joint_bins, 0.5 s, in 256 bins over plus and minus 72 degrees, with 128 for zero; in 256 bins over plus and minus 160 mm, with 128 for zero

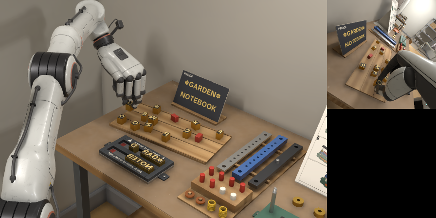R joints -34 52 45 -81 132 74, 676 258 68, 0 -3 -100, 0 -100 3, 4, tips 21 47 176, 22 83 178, 9 62 96, -14 57 86, -30 57 77. Torso joints 380. Base. Camera -347 -662 870, 68 52 -52, 62 -78 3

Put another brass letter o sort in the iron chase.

128 94 183 146 102 157 0 128 128 128 128 128 128 128 128 124 128 129 125 127 129 125 128 128 128 128
